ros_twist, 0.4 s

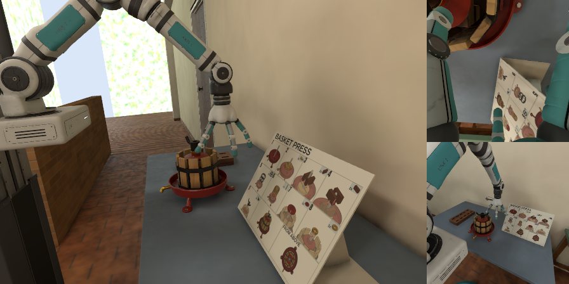R 641 -12 215, -1 0 -100, 68 -73 -1, 158, tips 0 -92 146, 113 -37 129, 53 73 146, -53 73 147, -109 -35 133. Base. Camera 425 -884 470, 19 95 -26, 97 -22 -7

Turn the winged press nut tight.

twist: {linear: {x: -0.151, y: 0.002, z: -0.004}, angular: {x: 0.00, y: 0.00, z: 0.00}}
gripper: {position: 0.158}
thumb: {thumb_x: 0.000, thumb_y: 0.003, thumb_z: 0.001}
index: {index_x: 0.000, index_y: 0.000, index_z: 0.000}
middle: {middle_x: 0.000, middle_y: 0.000, middle_z: 0.000}
ring: {ring_x: 0.000, ring_y: 0.000, ring_z: 0.000}
little: {little_x: 0.000, little_y: 0.000, little_z: 0.000}
cmd_vel: {linear: {x: 0.000, y: 0.000}, angular: {z: 0.000}}
